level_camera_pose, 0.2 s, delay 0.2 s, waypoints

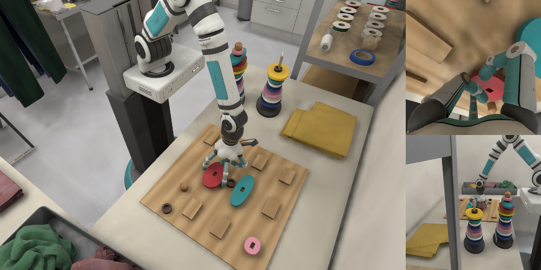R 90 815 545, -4 100 -4, -70 -6 -71, 120, tips 0 28 100, 26 -8 108, 52 71 147, -51 71 147, -26 -8 108. Base. Camera 842, 0 76 65, 100 0 0
R522704386496600496430494429120t500500500i500500500m500500500r500500500l500500500 B500500500

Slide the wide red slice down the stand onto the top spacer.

R523704386496600496430495429109t500499500i499500501m495493499r504493500l501501500
